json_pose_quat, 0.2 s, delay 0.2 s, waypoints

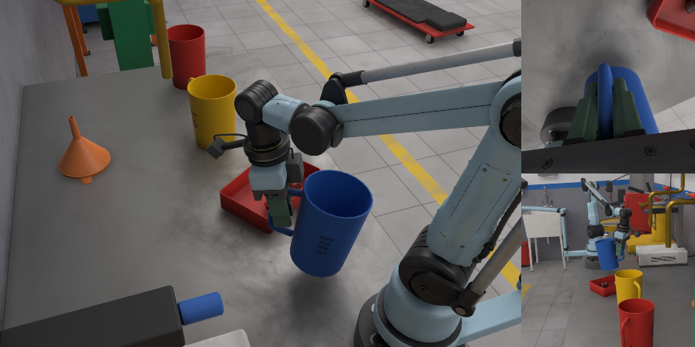R 216 126 989, -13 -17 -98, 88 -48 -3, 15. Camera -277 338 1541, 71 -25 -65, -32 -95 1
{"arm": {"position": [0.216, 0.126, 0.989], "rotation": [0.042, 0.856, 0.507, -0.098], "gripper": 0.015}}

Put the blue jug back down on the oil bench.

{"arm": {"position": [0.215, 0.129, 0.936], "rotation": [0.088, 0.844, 0.509, -0.147], "gripper": 0.000}}
